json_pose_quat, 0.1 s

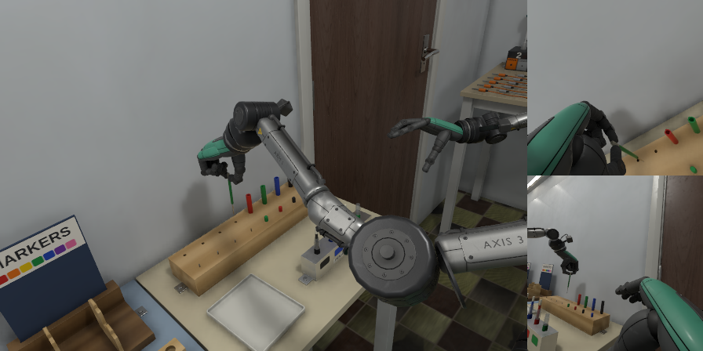R 489 -127 141, 31 79 -53, 69 19 70, 96, tips 15 -12 123, 21 106 124, 4 106 125, -13 107 122, -28 104 102. L 698 296 187, 12 1 -99, -99 -7 -12, 0, tips 17 -35 106, 19 -54 108, 7 -44 71, -10 -40 64, -21 -39 58. Base. Camera 114 709 610, 64 -57 -51, -70 -70 -10
{"right": {"position": [0.489, -0.127, 0.141], "rotation": [0.058, -0.413, -0.770, -0.483], "gripper": 0.096, "thumb": [0.015, -0.012, 0.123], "index": [0.021, 0.106, 0.124], "middle": [0.004, 0.106, 0.125], "ring": [-0.013, 0.107, 0.122], "little": [-0.028, 0.104, 0.102]}, "left": {"position": [0.698, 0.296, 0.187], "rotation": [0.042, -0.731, 0.680, -0.041], "gripper": 0.000, "thumb": [0.017, -0.035, 0.106], "index": [0.019, -0.054, 0.108], "middle": [0.007, -0.044, 0.071], "ring": [-0.010, -0.040, 0.064], "little": [-0.021, -0.039, 0.058]}, "base": [0.000, 0.000, 0.000]}

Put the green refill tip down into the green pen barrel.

{"left": {"position": [0.661, 0.257, 0.195], "rotation": [0.040, -0.701, 0.711, -0.043], "thumb": [0.017, -0.037, 0.106], "index": [0.019, -0.052, 0.108], "middle": [0.007, -0.044, 0.072], "little": [-0.021, -0.040, 0.058]}}
